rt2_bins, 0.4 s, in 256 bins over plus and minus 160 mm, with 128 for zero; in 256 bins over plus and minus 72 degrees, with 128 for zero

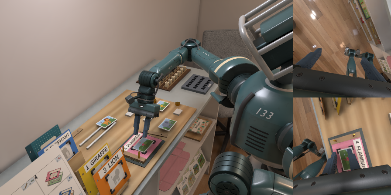R 363 -298 104, 22 31 -93, 68 -73 -8, 30. L 393 339 265, 0 0 -100, 0 -100 0, 110. Base. Camera 633 662 827, -25 -83 -49, -96 28 2

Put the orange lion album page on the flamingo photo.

0 146 150 149 173 104 115 186 128 128 128 128 128 128 0 128 128 128
